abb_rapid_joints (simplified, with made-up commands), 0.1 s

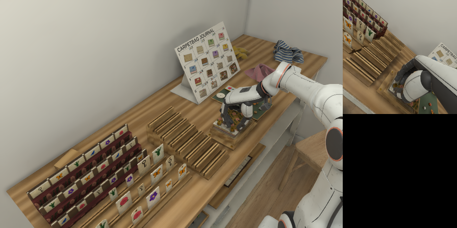R joints 51 -6 117 22 63 -94, 443 -271 903, 0 -1 -100, 99 12 0, 20, tips 21 45 177, 33 86 178, 9 87 178, -14 57 94, -30 56 85. Torso joints 326. Base. Camera 92 474 1634, 52 -56 -65, -75 -66 -3
MoveAbsJ [50.7,-6.4,117.1,21.8,63.3,-94.3], v10, fine, tool0;
g_MoveTo 20.1;
Set_thumb [21.4,45.4,176.6];
Set_index [33.3,86.5,178.2];
Set_middle [8.6,86.9,177.8];
Set_ring [-14.0,57.3,94.1];
Set_little [-30.1,55.8,85.0];
Set_torso [325.7];
Set_base [0.0,0.0,0.0];

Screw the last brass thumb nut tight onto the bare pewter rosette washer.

MoveAbsJ [50.9,-6.0,116.8,21.8,64.0,-94.4], v20, fine, tool0;
g_MoveTo 20.3;
Set_thumb [21.7,45.1,176.7];
Set_index [33.3,86.7,178.3];
Set_middle [8.6,87.1,177.9];
Set_little [-30.4,55.8,85.2];
Set_base [0.1,0.0,0.0];
